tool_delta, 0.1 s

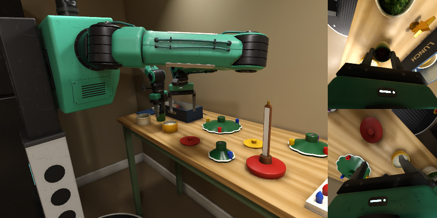R 66 260 914, 0 100 1, -99 0 15, 96. L -47 318 1067, 0 100 0, 56 0 83, 50. Base. Camera 393, -2 27 96, 100 9 0

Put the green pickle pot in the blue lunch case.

R500500500 L476535467500500500496 B500500500
